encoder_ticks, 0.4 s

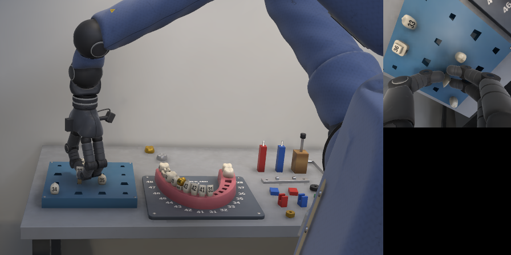R joints -42 138 23 104 -54 25 -6, 741 -472 848, 1 -1 -100, -83 56 -1, 6, tips 0 -17 158, 15 8 159, -15 15 160. Torso joints 511. Base. Camera 94 777 1420, 27 -92 -30, -95 -31 7
1574,3614,2313,3233,1435,2329,1976,6,0,-17,158,15,8,159,-15,15,160,511,0,0,2048

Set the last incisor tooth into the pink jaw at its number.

1625,3586,2339,3251,1364,2351,1935,0,0,-15,157,15,8,159,-15,12,159,511,0,0,2048
